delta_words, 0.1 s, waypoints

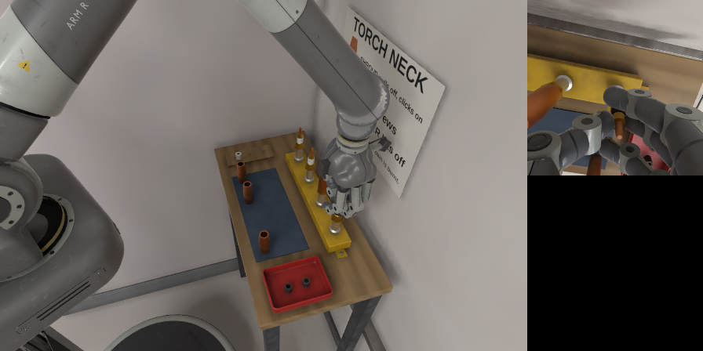R 155 609 486, 0 100 -1, 40 -1 -91, 9, tips 0 -13 174, 30 -3 173, 0 19 178, -30 -6 172. Base. Camera 1611, -2 73 69, 100 3 0

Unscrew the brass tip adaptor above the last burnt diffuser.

R right 1 near 3 ccw 16 close 9t500519490i500500500m500481493r500501501 B500500500
